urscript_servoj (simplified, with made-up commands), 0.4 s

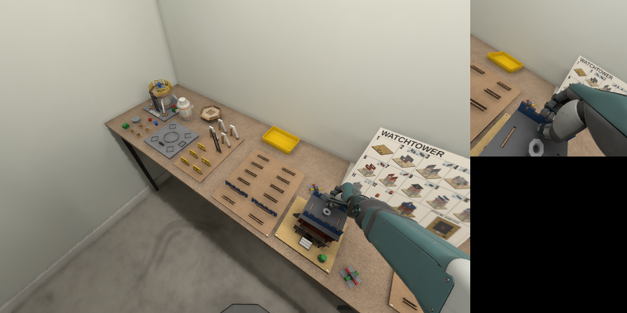R joints -67 22 112 5 20, 265 538 156, -15 17 -97, 63 78 4, 15, tips 15 32 124, 24 61 125, 7 61 125. Torso joints 642. Base. Head 91 50. Camera -61 250 732, -1 64 -77, 100 1 0
servoj([-1.1627, 0.3782, 1.9606, 0.0815, 0.3432])
rq_move(216)
set_thumb([0.015, 0.032, 0.124])
set_index([0.024, 0.061, 0.125])
set_middle([0.007, 0.061, 0.125])
set_torso([0.642])
set_base([0.000, 0.000, 0.0000])
set_head([1.5806, 0.8740])

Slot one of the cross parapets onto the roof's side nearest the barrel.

servoj([-1.1642, 0.3335, 1.9422, 0.1441, 0.3444])
rq_move(217)
set_index([0.024, 0.062, 0.126])
set_middle([0.007, 0.062, 0.125])
set_base([0.000, 0.000, -0.0004])
set_head([1.5787, 0.8740])
